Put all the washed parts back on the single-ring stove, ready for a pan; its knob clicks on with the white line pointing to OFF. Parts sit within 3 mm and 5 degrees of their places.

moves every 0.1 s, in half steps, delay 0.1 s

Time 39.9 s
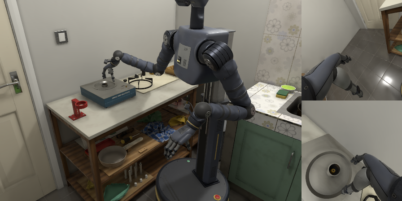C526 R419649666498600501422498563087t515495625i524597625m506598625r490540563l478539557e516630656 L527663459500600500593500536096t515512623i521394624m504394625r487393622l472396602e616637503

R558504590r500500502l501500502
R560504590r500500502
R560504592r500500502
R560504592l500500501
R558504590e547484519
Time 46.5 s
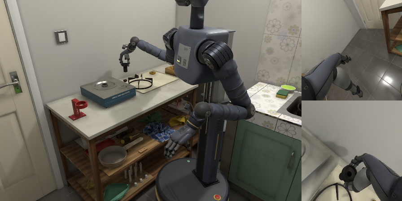C526 R441634698498600501422498563053t515511624i524579625m506579626r490542556l478542551e535616672 L527663459500600500593500536096t515512623i521394624m504394625r487393622l472396602e616637504

R444502410e454492505
R442502410e446492502
R442502410e440490500
R442502410e436488500
R444502410
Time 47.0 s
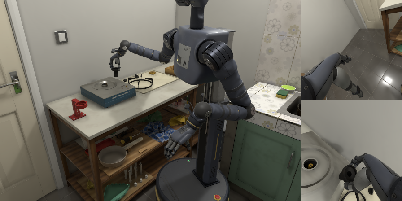C526 R424635673498600501422498563053t515511624i524579625m506579626r490542556l478542551e519613673 L527663459500600500593500536096t515512623i521394624m504394625r487393622l472396602e616637504

R446502412
R447502418
R456502431
R466502444
R477500460
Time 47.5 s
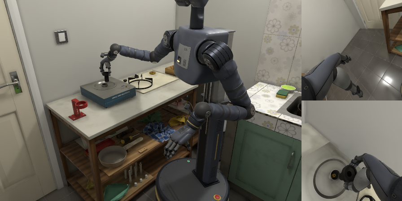C526 R411636653498600501422498563053t515511624i524579625m506579626r490542556l478542551e502612669 L527663459500600500593500536096t515512623i521394624m504394625r487393622l472396602e616637503

R487500477t502515498m500492498r500501500
R495498490
hold
hold
hold
hold
